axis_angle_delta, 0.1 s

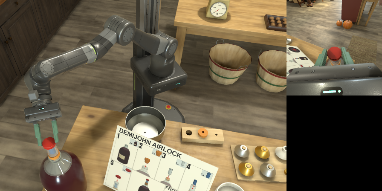R 510 -701 373, 84 -13 -53, -15 -99 0, 42. Base. Camera 1065 -638 1118, -60 31 -73, 43 90 3

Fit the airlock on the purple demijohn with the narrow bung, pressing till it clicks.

position: 0.0 0.0 -0.6; rotation: 0.64 0.67 -0.39 0.1; gripper: 3.2
base: 0.0 0.0 0.0
